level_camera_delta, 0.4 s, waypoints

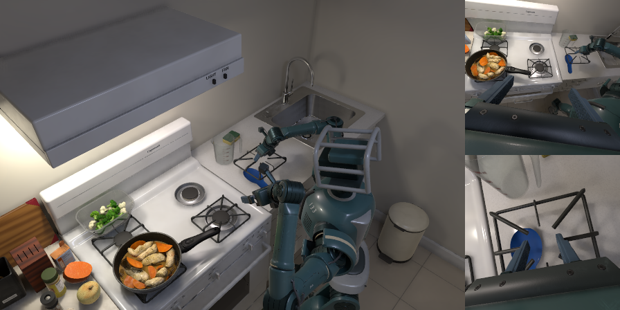R 125 1254 1469, -30 90 30, 71 0 71, 53. L 77 878 846, -34 68 65, 89 0 46, 110. Base. Camera 2270, -1 65 76, 100 1 0

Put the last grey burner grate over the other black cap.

R430490430500500500505 L500500500 B500500500
